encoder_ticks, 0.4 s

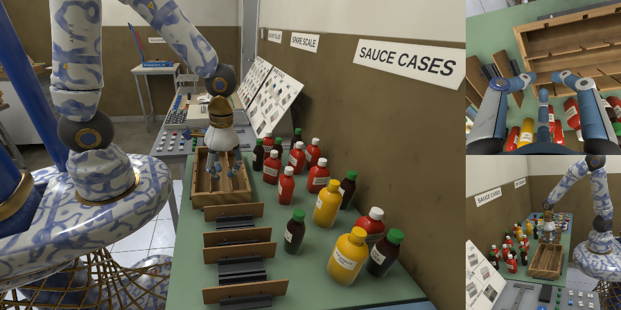R joints -7 9 -28 132 6 41 -56, 357 -105 104, -2 0 -100, 86 51 -1, 28, tips 0 -22 147, 19 11 146, -19 11 146. Torso joints 529. Base. Camera 180 -561 465, 36 77 -53, 91 -42 0
1965,2148,1726,3548,2115,2520,1409,28,0,-22,147,19,11,146,-19,11,146,529,0,0,2048

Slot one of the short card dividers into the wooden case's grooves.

2045,2165,1734,3524,2121,2521,1145,28,0,-23,146,19,12,146,-19,11,147,529,0,0,2048
